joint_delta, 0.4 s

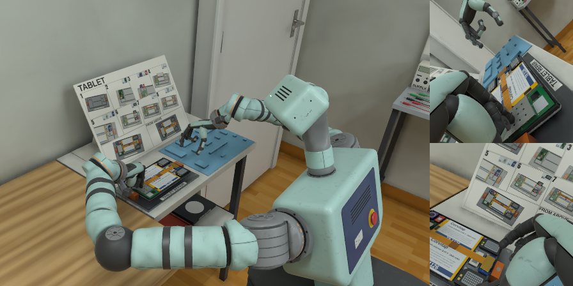R joints 84 58 -40 121 87 -94 114, 569 -61 99, 1 47 -88, 100 -1 1, 35, tips 13 7 104, 13 72 105, 6 36 62. L joints 86 65 -59 86 -66 64 103, 612 118 27, 3 -33 -95, -8 94 -33, 0, tips 18 -37 67, 15 -40 104, 5 -37 62. Torso joints 83. Base. Camera -104 866 814, 46 -73 -52, -81 -58 10

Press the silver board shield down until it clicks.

R501498499494501501495501t500500500i500500500m500500499 L489490496488499495487500t500500500i500498501m500501500 T499
